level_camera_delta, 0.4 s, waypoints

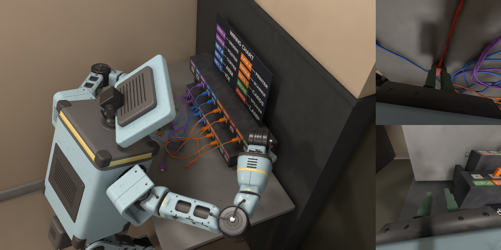R 315 1155 860, 27 94 21, -60 -1 80, 30. L -130 1373 1216, 2 94 -34, 100 0 5, 12. Base. Camera 1388, 1 74 68, 100 -1 0

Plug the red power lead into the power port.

R500500500 L499434474500484500488 B500500500
